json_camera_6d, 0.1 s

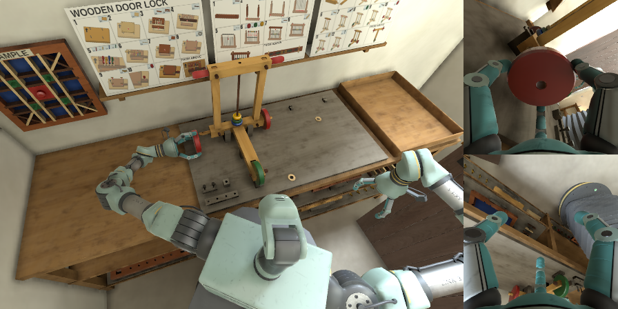R 524 158 857, -2 56 83, -91 33 -24, 118, tips 0 -67 147, 58 33 147, -58 33 147. L -175 -61 1114, 95 -25 18, 1 -56 -83, 103, tips 0 61 147, 51 -30 147, -52 -29 147. Base. Camera 1780, 2 -56 -83
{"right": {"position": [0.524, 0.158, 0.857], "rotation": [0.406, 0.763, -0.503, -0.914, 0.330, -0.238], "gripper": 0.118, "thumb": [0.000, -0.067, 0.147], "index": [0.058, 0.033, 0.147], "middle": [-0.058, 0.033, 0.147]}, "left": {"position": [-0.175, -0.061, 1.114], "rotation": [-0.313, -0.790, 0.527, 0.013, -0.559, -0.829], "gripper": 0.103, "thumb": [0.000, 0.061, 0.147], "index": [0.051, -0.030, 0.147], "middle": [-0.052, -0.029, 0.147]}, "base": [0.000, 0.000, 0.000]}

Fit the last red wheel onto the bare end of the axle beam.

{"right": {"position": [0.524, 0.158, 0.857], "rotation": [0.406, 0.763, -0.503, -0.914, 0.330, -0.238], "gripper": 0.118, "thumb": [0.000, -0.066, 0.147], "index": [0.059, 0.033, 0.147], "middle": [-0.059, 0.033, 0.147]}, "left": {"position": [-0.182, -0.080, 1.131], "rotation": [-0.306, -0.788, 0.535, 0.005, -0.563, -0.826], "gripper": 0.089, "thumb": [0.000, 0.044, 0.147], "index": [0.028, -0.016, 0.145], "middle": [-0.028, -0.017, 0.145]}, "base": [0.000, 0.000, 0.000]}
